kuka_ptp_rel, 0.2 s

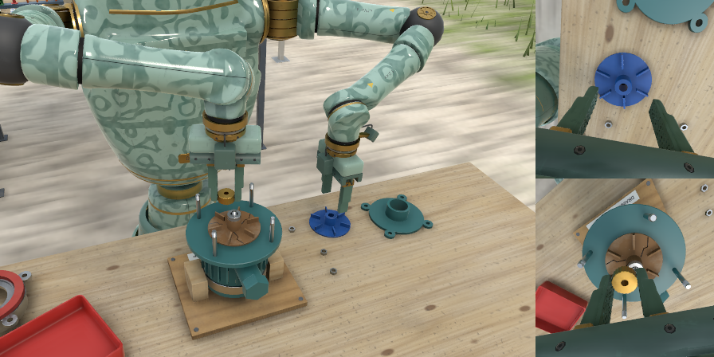R joints 115 14 -104 98 -103 95 -107, 446 -14 217, 0 -1 -100, 35 94 0, 29. L joints 100 61 -115 129 100 -85 4, 369 259 78, 1 0 -100, 100 -1 1, 64. Torso joints 310. Base. Camera 1072 -221 720, -74 34 -58, 39 92 4

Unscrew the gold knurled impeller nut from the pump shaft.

R: PTP_REL {A1 0.67, A2 6.92, A3 1.21, A4 11.92, A5 -1.70, A6 0.34, A7 18.37}
R: GRIP(0.3)
L: PTP_REL {A1 -0.02, A2 -0.03, A3 0.01, A4 -0.09, A5 0.03, A6 0.02, A7 -0.08}
